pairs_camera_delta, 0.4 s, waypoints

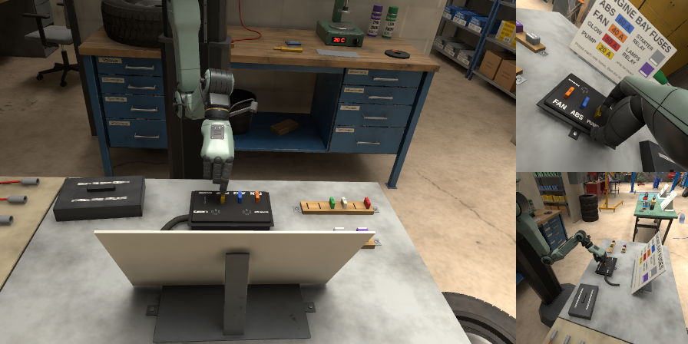R -93 28 998, -7 85 53, 6 53 -85, 23, tips 19 26 148, 20 83 149, 8 52 89, -13 48 79. Camera 665, 7 -83 -56

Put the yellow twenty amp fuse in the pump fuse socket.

position x=+2 y=-9 z=-7 rotation rx=+1.9 ry=-0.2 rz=+0.5 grip=+4 thumb thumb_x=+0 thumb_y=+0 thumb_z=+0 index index_x=-1 index_y=+9 index_z=+1 middle middle_x=-1 middle_y=+0 middle_z=+0 ring ring_x=+0 ring_y=+0 ring_z=-1
